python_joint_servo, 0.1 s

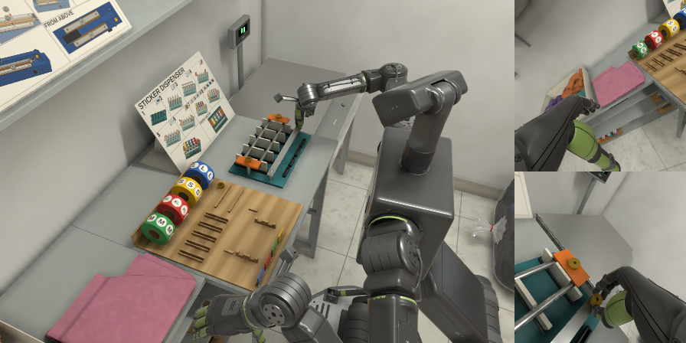R joints 88 84 -96 115 51 -94 108, 390 -499 846, 0 0 -100, 24 -97 0, 14, tips 13 33 123, 25 63 126, 6 62 124, -10 43 56, -22 42 51. L joints 140 107 -100 125 -91 95 -161, 310 439 1020, -1 0 -100, -100 0 1, 96, tips 15 12 123, 21 -106 124, 4 -106 125, -13 -107 122, -28 -104 102. Torso joints 326. Base. Camera 147 783 1792, 23 -70 -68, -95 -31 0
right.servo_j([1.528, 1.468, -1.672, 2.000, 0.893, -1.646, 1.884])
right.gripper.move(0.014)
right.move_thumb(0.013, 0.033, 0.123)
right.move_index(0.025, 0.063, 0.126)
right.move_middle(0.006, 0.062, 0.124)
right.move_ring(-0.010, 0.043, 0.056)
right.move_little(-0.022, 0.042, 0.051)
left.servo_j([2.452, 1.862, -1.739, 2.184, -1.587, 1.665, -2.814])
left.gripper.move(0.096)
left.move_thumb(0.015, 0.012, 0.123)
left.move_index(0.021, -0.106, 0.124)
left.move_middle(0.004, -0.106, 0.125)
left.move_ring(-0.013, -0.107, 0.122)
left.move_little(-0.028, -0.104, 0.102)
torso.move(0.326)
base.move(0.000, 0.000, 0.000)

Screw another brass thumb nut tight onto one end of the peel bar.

right.servo_j([1.526, 1.465, -1.674, 1.998, 0.895, -1.651, 1.887])
right.gripper.move(0.000)
right.move_thumb(0.021, 0.059, 0.112)
right.move_index(0.021, 0.045, 0.119)
right.move_middle(0.006, 0.051, 0.119)
